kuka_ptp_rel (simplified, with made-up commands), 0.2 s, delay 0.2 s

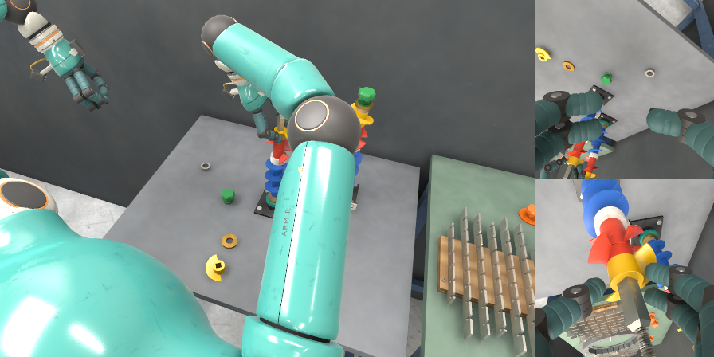R joints 147 18 -95 59 99 -103 55, 562 45 268, 28 -40 -87, 95 24 20, 32, tips 0 -25 145, 12 25 147, -12 24 146. L joints 79 132 -51 105 147 -75 -134, 404 419 279, 22 -45 -87, 71 69 -18, 32, tips 0 25 130, 12 -24 131, -12 -24 130. Torso joints 362. Base. Camera 16 -261 763, 59 36 -72, 55 -84 3

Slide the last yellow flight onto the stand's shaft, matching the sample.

R: PTP_REL {A1 0.89, A2 -3.23, A3 0.67, A4 -5.34, A5 0.04, A6 -1.51, A7 -2.03}
R: GRIP(32.0)
L: GRIP(32.8)
